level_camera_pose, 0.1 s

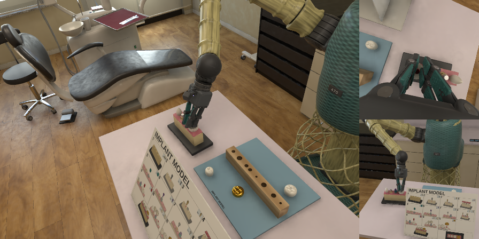R -40 669 730, -37 91 -20, -47 0 88, 12. Base. Camera 794, -8 66 74, 99 12 0
R490667433463591480453500588012 B500500500

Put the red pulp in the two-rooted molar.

R490668433463591480453500588023
